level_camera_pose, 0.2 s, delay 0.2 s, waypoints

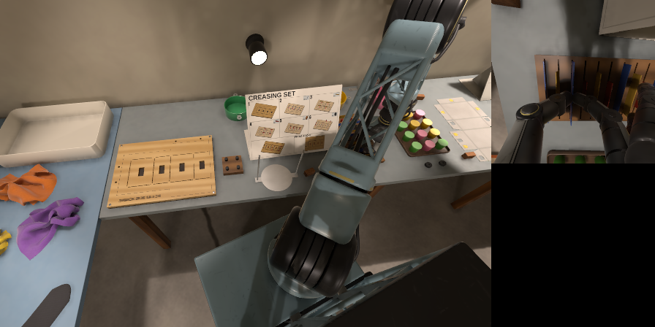R 555 874 674, -1 100 4, -18 -4 98, 0, tips 0 -12 175, 30 116 164, 0 8 176, -30 116 164. Base. Head -25 56. Camera 923, 0 83 55, 100 0 0
R639718418499600504482496598000t500500500i500500500m500500500r500500500 B500500500 E500500

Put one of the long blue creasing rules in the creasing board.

R639712418499600504481496598000t500509496i500488508m500487494r500488508 B500500499
